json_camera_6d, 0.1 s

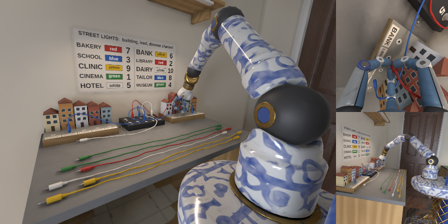R 72 -10 925, -25 82 51, -52 -56 65, 8, tips 0 -11 141, 11 4 133, -12 4 133. Base. Camera 279, 4 -97 -25
{"arm": {"position": [0.072, -0.010, 0.925], "rotation": [-0.818, 0.104, -0.566, -0.518, -0.561, 0.646], "gripper": 0.008, "thumb": [0.000, -0.011, 0.141], "index": [0.011, 0.004, 0.133], "middle": [-0.012, 0.004, 0.133]}, "base": [0.000, 0.000, 0.000]}

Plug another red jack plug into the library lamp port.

{"arm": {"position": [0.072, -0.003, 0.927], "rotation": [-0.818, 0.105, -0.565, -0.518, -0.561, 0.646], "gripper": 0.000, "thumb": [0.000, -0.005, 0.138], "index": [-0.005, -0.003, 0.119], "middle": [0.004, -0.001, 0.121]}, "base": [0.000, 0.000, 0.000]}
